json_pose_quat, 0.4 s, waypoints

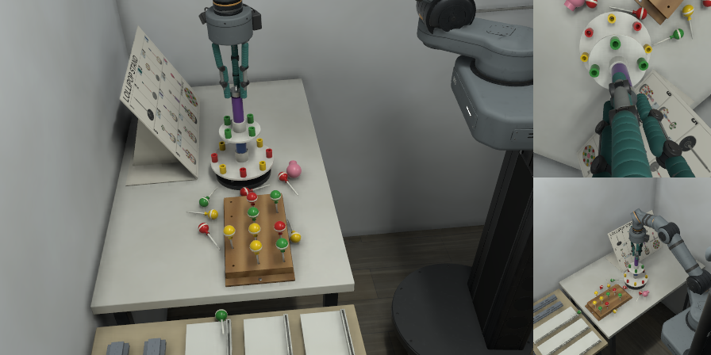R 665 -47 254, 0 -1 -100, 3 100 -1, 29. Base. Camera 512 1086 906, 6 -77 -63, -100 -4 -4
{"arm": {"position": [0.665, -0.047, 0.254], "rotation": [0.001, -0.017, -1.000, 0.004], "gripper": 0.029}, "base": [0.000, 0.000, 0.000]}

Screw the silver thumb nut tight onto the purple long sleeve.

{"arm": {"position": [0.664, -0.048, 0.254], "rotation": [0.001, -0.046, -0.999, 0.003], "gripper": 0.039}}
